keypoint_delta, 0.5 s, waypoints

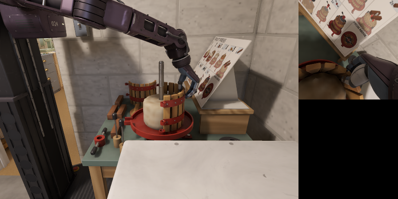R 126 229 607, -28 96 -3, 96 28 7, 9, tips 13 28 104, 18 50 105, 3 49 106, -10 43 101, -23 45 92. Base. Camera 423, -1 38 93, 100 3 0

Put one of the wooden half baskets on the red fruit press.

R497504499508502500491497499t499503499i500498499m500498499r499499500l500500500 B500500500
